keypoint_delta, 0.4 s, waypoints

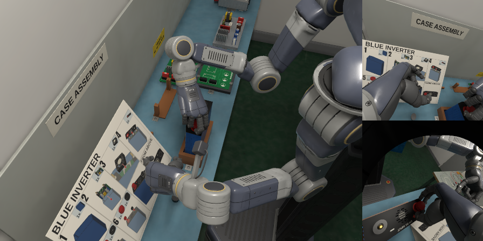R 60 747 576, -1 100 0, 38 0 -93, 33, tips 15 23 124, 24 71 125, 7 71 125, -10 40 66, -21 39 59. L -34 699 415, 2 65 76, 100 0 -2, 32, tips 15 -14 124, 15 -79 126, 6 -44 74, -10 -40 66, -22 -39 60. Base. Camera 950, 2 79 62, 100 -2 0

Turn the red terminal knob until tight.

R500501499483500488517500510t500500500r500500499l500500499 L500500500504500500495500501t500500500i500500500m500501499r500500500l500500500 B500500500
